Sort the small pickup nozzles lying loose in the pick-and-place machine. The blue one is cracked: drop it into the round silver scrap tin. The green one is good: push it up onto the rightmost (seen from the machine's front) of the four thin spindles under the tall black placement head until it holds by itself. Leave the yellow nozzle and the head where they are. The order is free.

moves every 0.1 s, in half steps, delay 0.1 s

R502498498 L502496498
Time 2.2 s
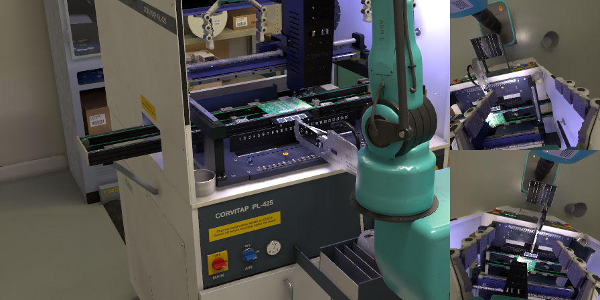C523 R602590673500600500408500461116e657522581 L503592635500600500408500461116e570523552

R502500498 L502500498
R502508498e498512504 L502508498e498512504
R502522498e498526504 L502522498e498526502
R502538498e498542504 L502536498e498542502
R502550498e498550504 L502550498e498550502
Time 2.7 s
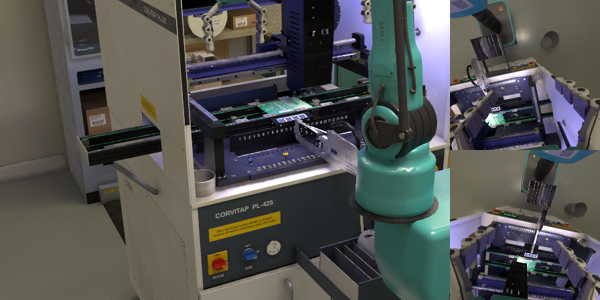C523 R602592673500600500408500461116e657525581 L503595635500600500408500461116e570526552

R502562498e498554504 L502562498e498554504
R502560498e498554504 L502560498e498556504
R502556498e498556504 L502556498e498556502
R502554498e498556504 L502554498e498556502
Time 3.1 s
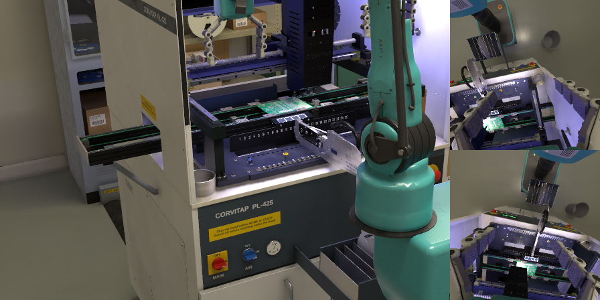C523 R602602673500600500408500461116e657534581 L503605635500600500408500461116e570535552

R502552498e498556504 L502552498e498556502
R502552498e498556504 L502552498e498556502
R502552498e498556504 L502552498e498556502
R502554498e498556502 L502552498e498556502
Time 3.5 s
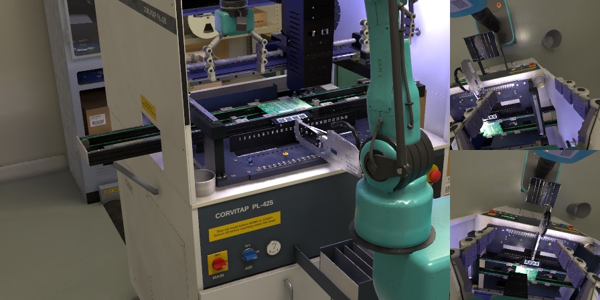C523 R602611673500600500408500461116e657543581 L503614635500600500408500461116e570544552

R502554498e498556502 L502552498e498556502
R502554498e498556502 L502552498e498556502
R502550498e498556502 L502550498e498556502
R502552498e498556502 L502552498e498556502
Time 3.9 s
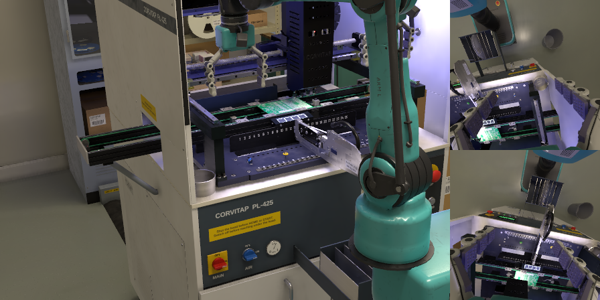C523 R602621673500600500408500461116e657552581 L503623635500600500408500461116e570553552

R502550498e498556502 L502550498e498556502
R502552498e498556502 L502552498e498556502
R502552498e498556502 L502552498e498556502
R502546498e498556502 L502546498e498556502
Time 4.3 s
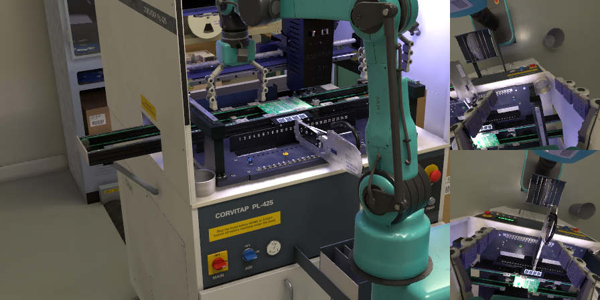C523 R602629673500600500408500461116e657561581 L503632635500600500408500461116e570562552

R502536498e498552502 L502536498e500552502
R502520498e498536502 L502520498e498536502
R502508498
hold
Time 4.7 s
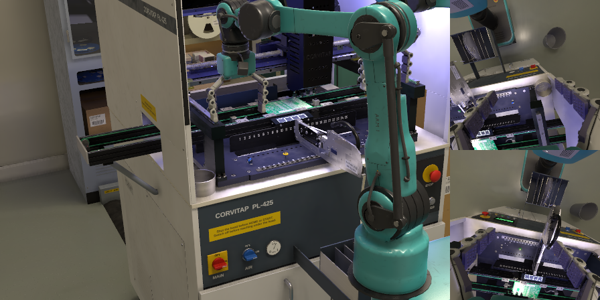C523 R602635673500600500408500461116e657568581 L503638635500600500408500461116e570569552

hold
L502500500500500500460
L503508510502498502460
L507520524506494504460
L511542551510488507500
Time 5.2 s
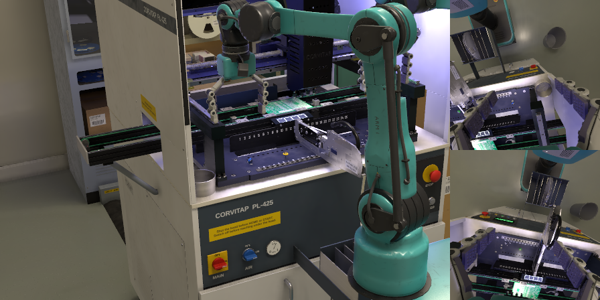C523 R602636672500600500408500461116e657568581 L503639636500600500408500461110e570569552

L516560575514482509460
L521574593515478511466
L522582603517476513500
L522586605519476513500
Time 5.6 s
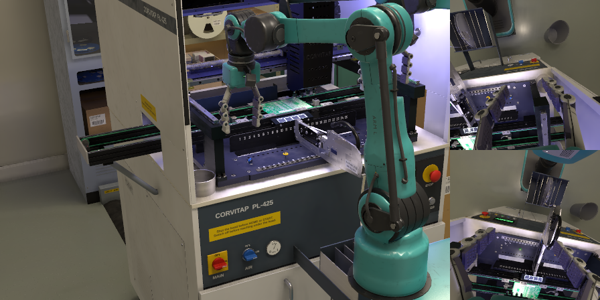C523 R602636673500600500408500461116e657568581 L505649648494600507412498452056e568570557

L522586605519476513500
L524586605521476513500
L524586607521476513500
L522584603519476513500
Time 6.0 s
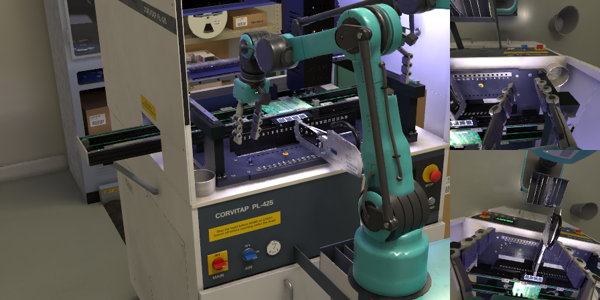C523 R602636673500600500408500461116e657568581 L509664665485598516420498440042e565572567

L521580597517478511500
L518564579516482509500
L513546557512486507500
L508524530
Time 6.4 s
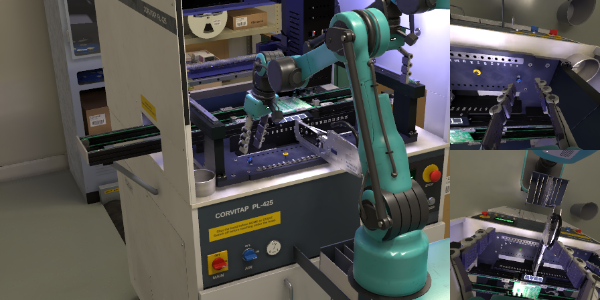C523 R602636673500600500408500461116e657568581 L512677681477595522428499431042e563576578

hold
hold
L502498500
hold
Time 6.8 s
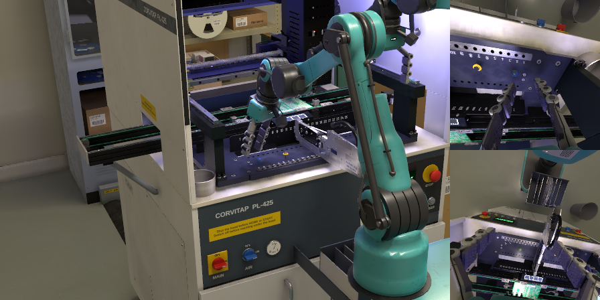C523 R602636672500600500408500461116e657568581 L513679684475594524430500429042e563577579

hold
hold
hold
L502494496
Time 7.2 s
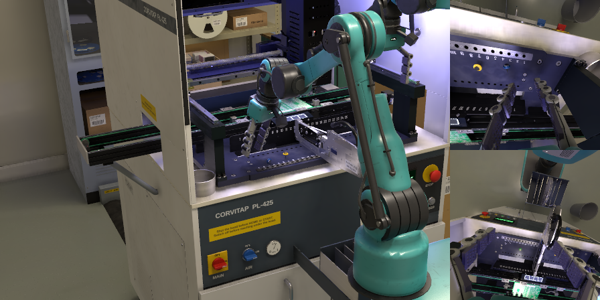C523 R602636673500600500408500461116e657568581 L513679684476594524430500429042e563577579

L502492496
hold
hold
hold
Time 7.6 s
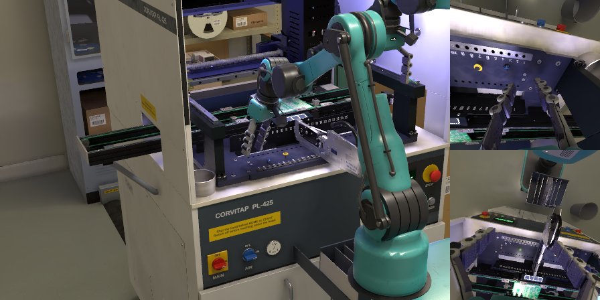C523 R602636673500600500408500461116e657568581 L513679683476594524430500429042e563577579

hold
L508496498500504500485
L516494497500508500500
L532490494500516500500
L545488490502522500500
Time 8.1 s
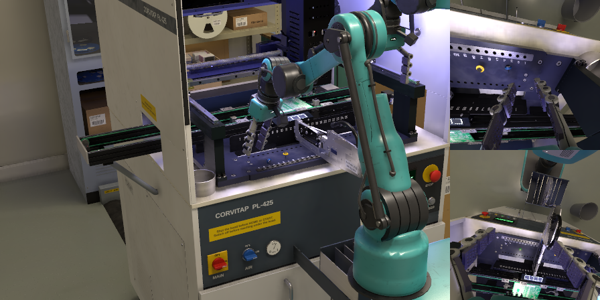C523 R602636673500600500408500461116e657568581 L515678683477594525427500431027e564576578

L555492489502526500500
L555498489500528500500
L547502490500524500500
L534504494500518500500
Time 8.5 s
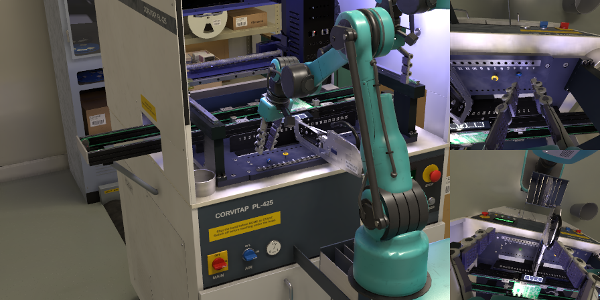C523 R602636672500600500408500461116e657568581 L523678682480594528418500443027e567574574

hold
L510500497
hold
hold
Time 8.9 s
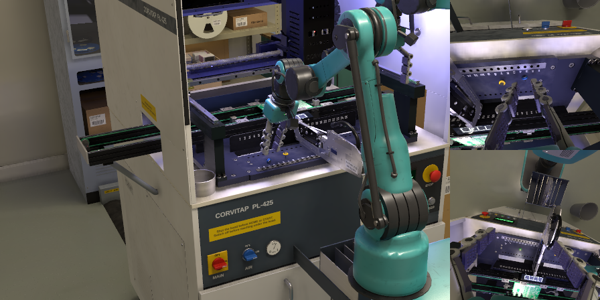C523 R602636673500600500408500461116e657568581 L526679681481594529416500446027e567574573

hold
L498508502
L496520504500502500500
L494534508
L493540510
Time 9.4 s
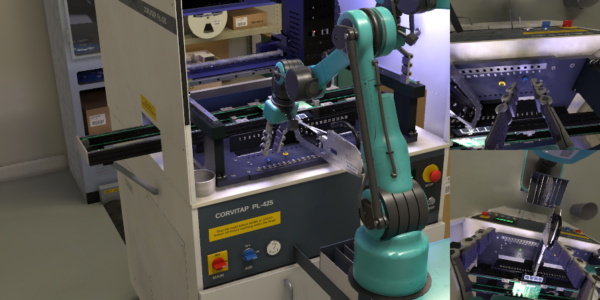C523 R602636673500600500408500461116e657568581 L525681682482594529415500447027e567575575

L494536508
L496526506
hold
hold
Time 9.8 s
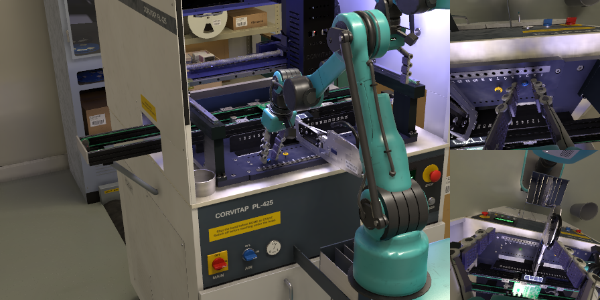C523 R602636673500600500408500461116e657568581 L524687683482594529415500447027e565577579

hold
L500498498500500500473
hold
hold
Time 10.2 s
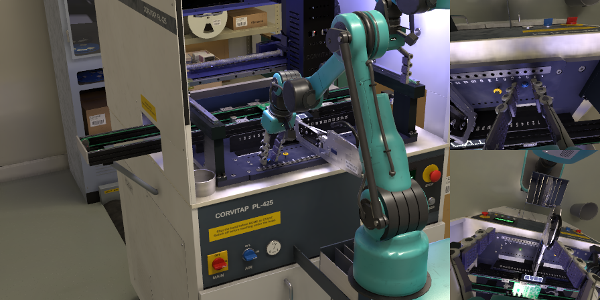C523 R602636673500600500408500461116e657568581 L524688684482594529415500447020e565577580

hold
hold
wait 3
L500488498
L496480494
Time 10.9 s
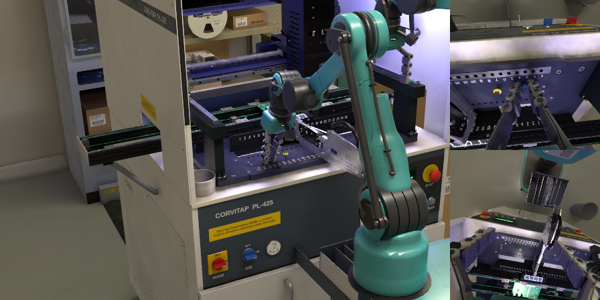C523 R602636673500600500408500461116e657568581 L524687684482594529415500447014e565577579

L485470481504500504500
L472464464510500507500
L453462441516502509500
L438464423519502511500
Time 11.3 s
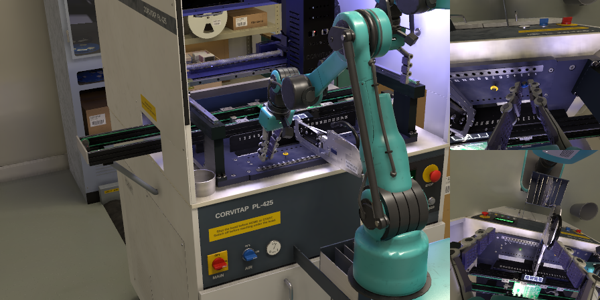C523 R602636673500600500408500461116e657568581 L520683679480592533415500447014e566574573

L427470408523502515500
L421474404523500515500
L417478403525500517500
L413480407523500515500
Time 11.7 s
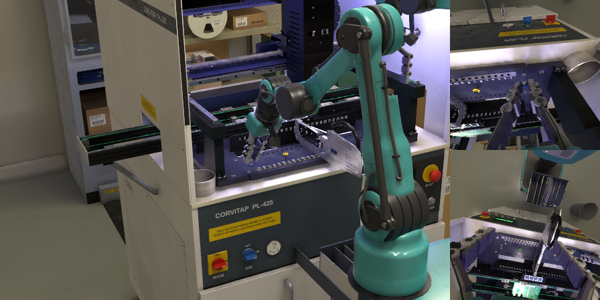C523 R602636672500600500408500461116e657568581 L508678665473585545414501448014e568570560

L406480415523500517500
L402482427523500515500
L403488449521500515500
L405498471517500513500
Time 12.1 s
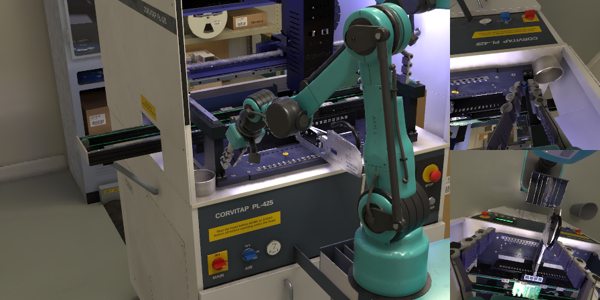C523 R602636672500600500408500461116e657568581 L492676652467576556414501449014e567569554

L416508499
L431516516
L451516523
L469512520
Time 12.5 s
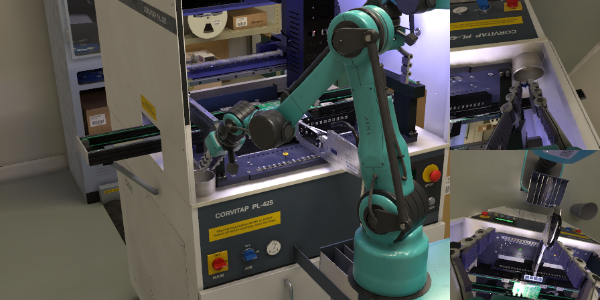C523 R602636673500600500408500461116e657568581 L479678654465572559414500449014e560571560

L483504511
hold
hold
L502496500502500500500
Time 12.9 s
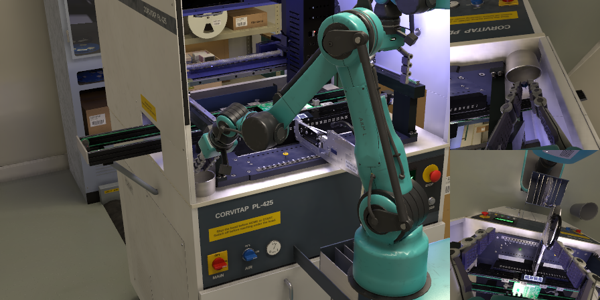C523 R602636672500600500408500461116e657568581 L477679655464572559414500449014e558572562

hold
hold
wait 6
L502502500
L502510500
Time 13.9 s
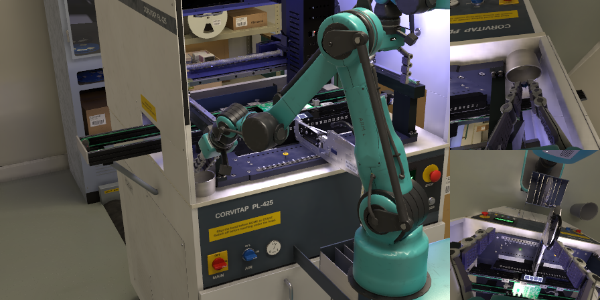C523 R602636672500600500408500461116e657568581 L477680655465572560414500449014e557572562

L502520500
L500528500
L500528500
L500522500500500500512
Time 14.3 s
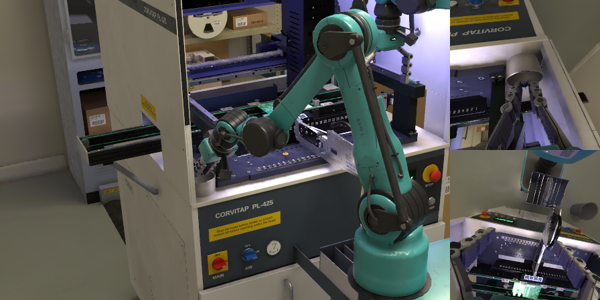C523 R602636673500600500408500461116e657568581 L477684656464572560414500449014e555574565

L500512498
hold
hold
hold
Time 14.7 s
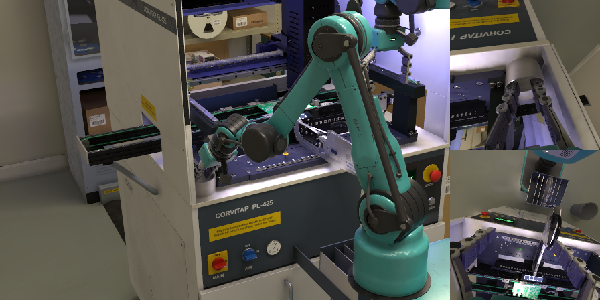C523 R602636672500600500408500461116e657568581 L477686656464572560414500449026e553574566

hold
R500504504504500502460 L504490496
R496512508510500505460 L506482492
R491528518520500509460 L511466485498500500500
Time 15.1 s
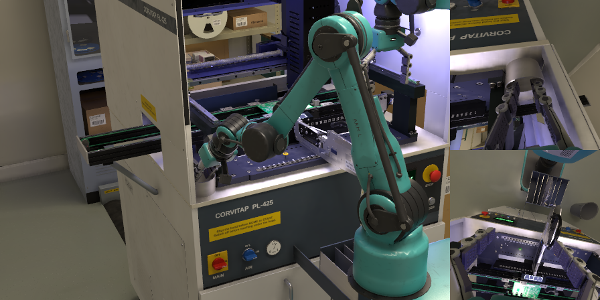C523 R601637673500600502408500461116e658568581 L477685655464572560414500449026e554574565

R487540527529500514500 L517450479496500498500
R484552535537500516460 L521436475490500495500
R482556539541500518461 L525428475482502491500
R480558539541500518500 L527424479475502487500
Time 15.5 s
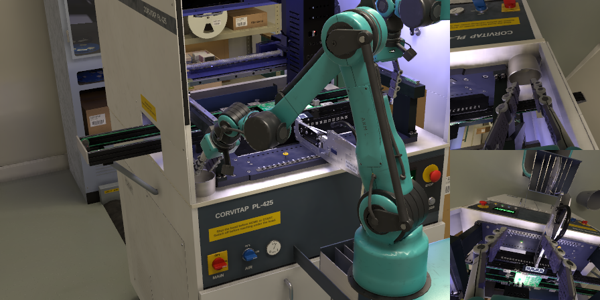C523 R599645678492598519408500461064e660568576 L480677652466575556414500449026e562571558

R480560539541500518500 L527422483469502482500
R480560541543500518500 L527422487465502478500
R480560541543500518500 L527422487463502478500
R480560541543500518500 L527422487463502478500
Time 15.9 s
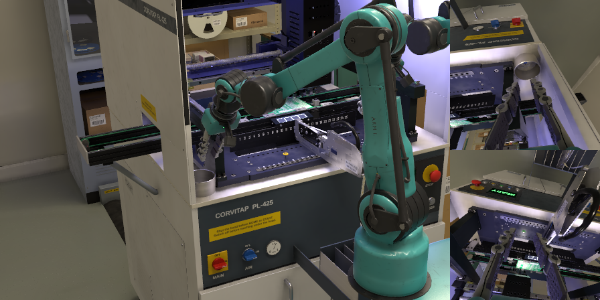C523 R595655685483589541408500461042e662568574 L484664649476588541413500450026e567569553

R478562541543500518500 L527424487463502478500
R478562543543500518500 L525430489465502480500
R478562543541500518500 L523438491469502482500
R480562543541500518500 L518454493477502487500
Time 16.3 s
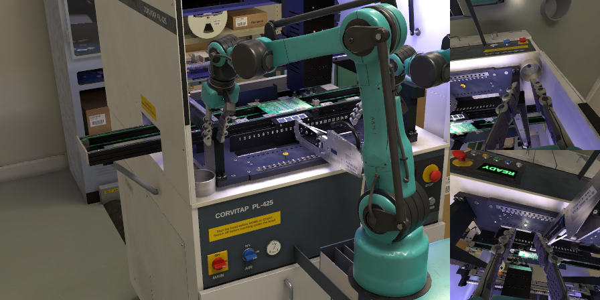C523 R591666693475575561408500461042e658568579 L488653648487597523413500451026e566570556

R480562541541500518500 L512466495483502489500
R480560539541500518500
R480556537537500516500 L504490498
R484544529529500514500
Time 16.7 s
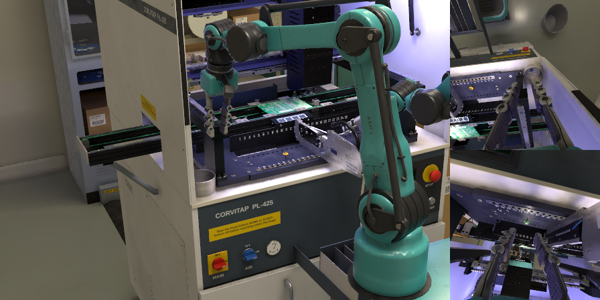C523 R587676700468556577408500462042e647571595 L489649647492598515412500452026e564570558

R489532519522500509500
R495516510
hold
R502500500
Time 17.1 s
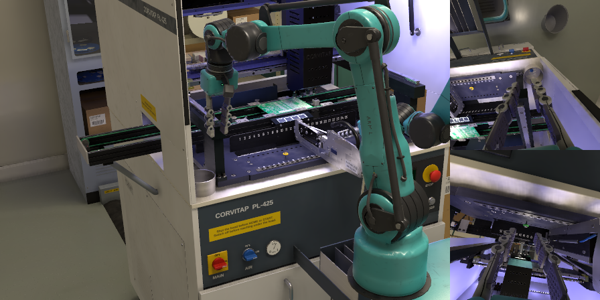C523 R586681703466547582408500461042e640575605 L489649647492599515412500452026e564570558

hold
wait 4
R502494498
hold
hold
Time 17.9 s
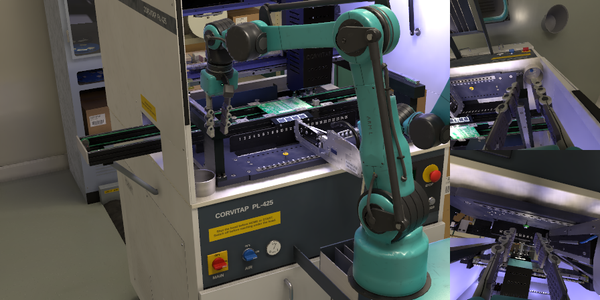C523 R586681703466547581408500462042e640574605 L489649647492599515412500452026e564570558

R502496498
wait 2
R500508506
R495518514
R489532525
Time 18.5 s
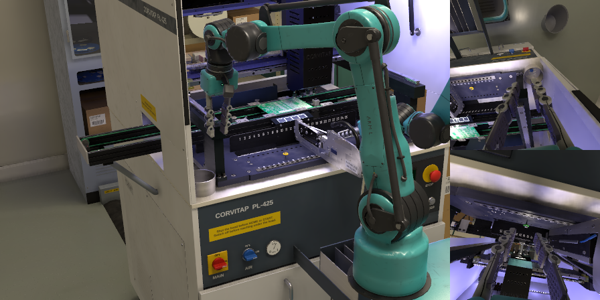C523 R586681703466547582408500462042e639575606 L489649647492598515412500452026e564570558

R486536531
R488532529
R491522522
hold
